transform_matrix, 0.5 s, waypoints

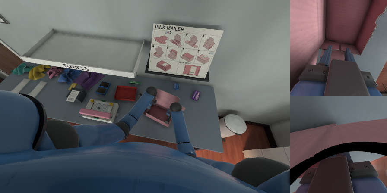R 420 -153 51, 5 -8 -100, -32 -95 6, 21. L 489 37 81, 2 0 -100, -95 33 -2, 44. Base. Head 10 60. Camera 91 13 917, 49 9 -86, 17 -98 0
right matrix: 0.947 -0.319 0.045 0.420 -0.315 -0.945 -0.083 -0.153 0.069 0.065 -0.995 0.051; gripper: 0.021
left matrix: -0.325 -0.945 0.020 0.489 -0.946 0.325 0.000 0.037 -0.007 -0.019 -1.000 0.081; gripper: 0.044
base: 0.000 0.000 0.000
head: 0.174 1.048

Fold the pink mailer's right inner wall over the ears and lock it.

right matrix: 0.947 -0.318 0.034 0.417 -0.312 -0.942 -0.121 -0.161 0.070 0.104 -0.992 0.041; gripper: 0.008
left matrix: -0.321 -0.947 0.008 0.488 -0.947 0.321 0.002 0.039 -0.004 -0.007 -1.000 0.071
head: 0.173 1.048
